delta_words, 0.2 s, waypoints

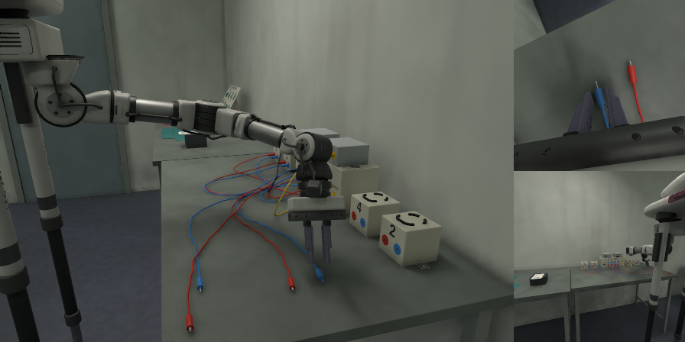R 121 372 626, 2 90 -43, -100 -1 -6, 21. Base. Camera 1239, 0 29 96, 100 1 0

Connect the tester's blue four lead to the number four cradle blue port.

R right 2 down 12 away 2 ccw 2 B500500500
